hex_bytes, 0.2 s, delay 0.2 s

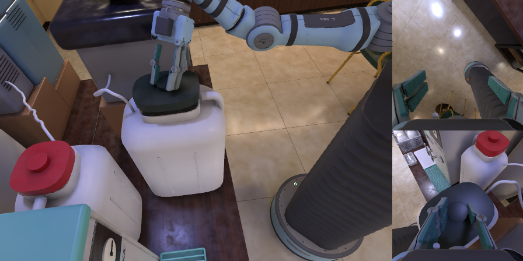R -107 367 434, -28 80 -53, -89 0 46, 42. L 600 409 -224, 0 100 0, -77 0 63, 120. Camera 1680, -6 80 60, 100 8 0

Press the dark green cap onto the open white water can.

7E47FE80E800800800BAC800800800800800800000
